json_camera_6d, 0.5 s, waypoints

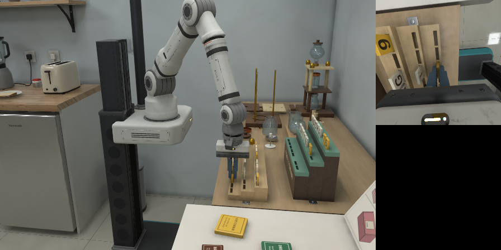R 157 174 1175, 3 95 31, -98 -2 18, 6. Base. Camera 577, -3 -95 -31
{"arm": {"position": [0.157, 0.174, 1.175], "rotation": [-0.175, 0.308, -0.935, -0.984, -0.025, 0.176], "gripper": 0.006}, "base": [0.000, 0.000, 0.000]}

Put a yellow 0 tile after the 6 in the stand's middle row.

{"arm": {"position": [0.156, 0.141, 1.164], "rotation": [-0.185, 0.304, -0.935, -0.982, -0.031, 0.184], "gripper": 0.000}, "base": [0.001, 0.000, 0.001]}
